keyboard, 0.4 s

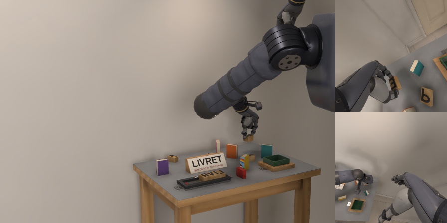R 435 38 1529, 0 100 0, -15 0 99, 96, tips 15 -12 123, 21 106 124, 4 106 125, -13 107 122, -28 104 102. L 336 450 1680, -10 99 11, -74 0 -68, 21, tips 15 -21 124, 15 -71 125, 7 -43 66, -10 -41 58, -21 -40 53. Camera 1340, -1 20 98, 100 3 0

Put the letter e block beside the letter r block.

L> a53 r8 s71 i1 q16 l1 x15 middle 0 -1 -1 ring -1 -1 0
